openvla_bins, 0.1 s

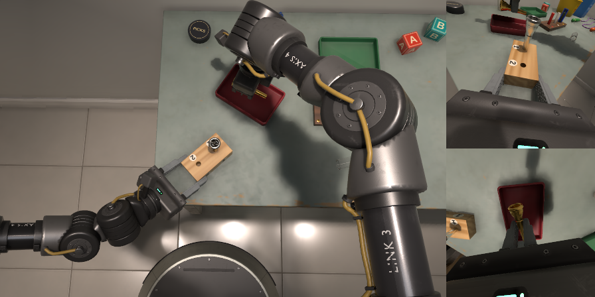R 62 -145 886, -2 22 97, 44 -87 21, 12. L -73 53 890, 68 -48 55, 66 73 -18, 60. Camera 1698, 0 -23 -97

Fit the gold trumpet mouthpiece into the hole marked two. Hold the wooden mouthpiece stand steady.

125 129 114 134 117 131 0 128 128 128 128 128 128 115
